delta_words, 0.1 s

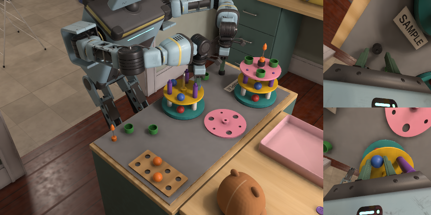R 151 904 1224, 0 100 0, 2 0 -100, 35. L 306 962 1468, 0 100 0, -24 0 -97, 46. Base. Camera 1022, -1 65 76, 100 1 0

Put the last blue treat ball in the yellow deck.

R open 15 L right 0
